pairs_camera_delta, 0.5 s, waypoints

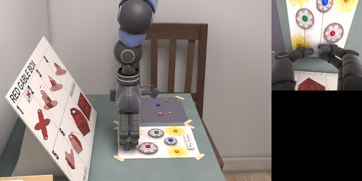R -22 137 1169, -1 91 42, 6 42 -91, 14, tips 0 -19 159, 15 18 160, -15 17 160. Base. Camera 1426, 1 -91 -42

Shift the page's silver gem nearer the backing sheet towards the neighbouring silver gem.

position x=-1 y=+8 z=+5 rotation rx=+0.0 ry=-0.1 rz=-0.2 grip=+1 thumb thumb_x=+0 thumb_y=+0 thumb_z=+0 index index_x=+0 index_y=+0 index_z=+0 middle middle_x=+0 middle_y=+0 middle_z=+0 | base forward=+0 left=+0 turn_left=+0.0
